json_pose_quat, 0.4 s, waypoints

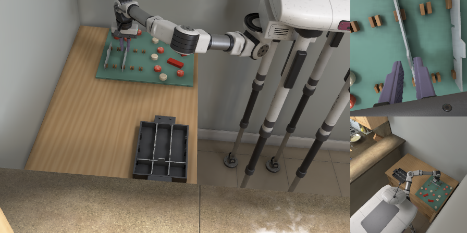R 795 -91 80, 0 1 -100, 100 -2 0, 16. Base. Camera 602 1287 1140, -4 -68 -74, -100 -3 8
{"arm": {"position": [0.795, -0.091, 0.080], "rotation": [0.002, -0.713, -0.702, -0.002], "gripper": 0.016}, "base": [0.000, 0.000, 0.000]}

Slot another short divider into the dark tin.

{"arm": {"position": [0.795, -0.093, 0.038], "rotation": [-0.001, -0.714, -0.700, -0.002]}}
